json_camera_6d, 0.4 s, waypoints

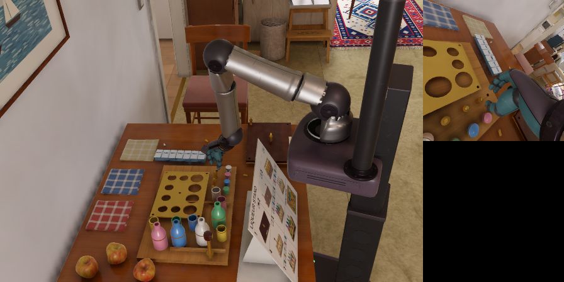R 17 91 1726, 6 79 61, -50 -50 70, 26, tips 15 26 124, 24 67 125, 6 67 125, -10 41 66, -22 39 59. Base. Camera 1200, -7 -79 -61
{"arm": {"position": [0.017, 0.091, 1.726], "rotation": [-0.862, 0.350, -0.366, -0.503, -0.501, 0.704], "gripper": 0.026, "thumb": [0.015, 0.026, 0.124], "index": [0.024, 0.067, 0.125], "middle": [0.006, 0.067, 0.125], "ring": [-0.010, 0.041, 0.066], "little": [-0.022, 0.039, 0.059]}, "base": [0.000, 0.000, 0.000]}

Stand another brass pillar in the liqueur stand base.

{"arm": {"position": [0.013, 0.109, 1.718], "rotation": [-0.865, 0.349, -0.359, -0.496, -0.502, 0.708], "gripper": 0.026, "thumb": [0.015, 0.025, 0.124], "index": [0.024, 0.067, 0.125], "middle": [0.007, 0.067, 0.125], "ring": [-0.010, 0.040, 0.065], "little": [-0.021, 0.039, 0.059]}, "base": [0.000, 0.000, 0.000]}
